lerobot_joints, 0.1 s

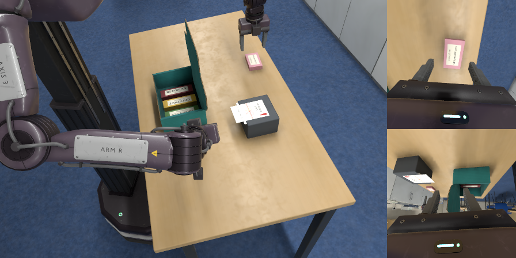R joints 9 42 -26 84 -73 1 -13, 380 -158 177, -5 73 -68, -97 -20 -14, 51. L joints 26 29 -16 50 -62 -53 -15, 501 362 90, 0 0 -100, 96 29 0, 77. Torso joints 934. Base. Camera 526 -682 860, -19 60 -78, 98 17 -11
{"right_j1.pos": 8.8, "right_j2.pos": 42.3, "right_j3.pos": -25.8, "right_j4.pos": 84.2, "right_j5.pos": -73.3, "right_j6.pos": 1.4, "right_j7.pos": -13.0, "right_grip.pos": 47, "left_j1.pos": 25.6, "left_j2.pos": 28.7, "left_j3.pos": -15.7, "left_j4.pos": 49.5, "left_j5.pos": -61.5, "left_j6.pos": -52.6, "left_j7.pos": -14.6, "left_grip.pos": 70, "t1.pos": 933.8, "forward.pos": 0.0, "left.pos": 0.0, "turn_left.pos": 0.0}

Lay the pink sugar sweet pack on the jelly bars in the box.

{"right_j1.pos": 8.8, "right_j2.pos": 42.2, "right_j3.pos": -25.8, "right_j4.pos": 84.2, "right_j5.pos": -73.3, "right_j6.pos": 1.4, "right_j7.pos": -13.0, "right_grip.pos": 47, "left_j1.pos": 29.1, "left_j2.pos": 26.1, "left_j3.pos": -20.4, "left_j4.pos": 38.7, "left_j5.pos": -51.8, "left_j6.pos": -47.8, "left_j7.pos": -23.3, "left_grip.pos": 70, "t1.pos": 933.8, "forward.pos": 0.0, "left.pos": 0.0, "turn_left.pos": 0.0}
